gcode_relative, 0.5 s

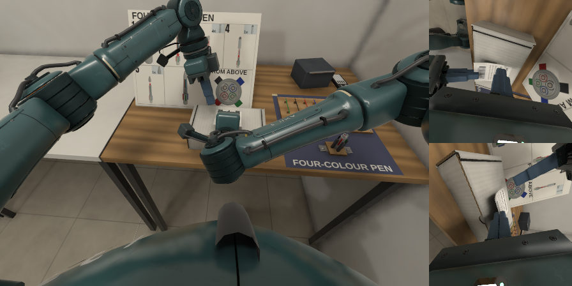R 479 0 855, 89 -4 -46, 46 -2 89, 0. L 551 54 881, -16 -27 -95, 99 -4 -15, 0. Base. Camera 107 6 1205, 66 5 -75, 8 -100 0

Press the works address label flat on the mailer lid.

T1 G91 G1 X1.0 Y0.0 Z-6.2 A0.3 B5.9 C0.0 S0.0
T2 G91 G1 X-5.5 Y-41.1 Z-26.6 A1.2 B1.4 C0.0 S3.2
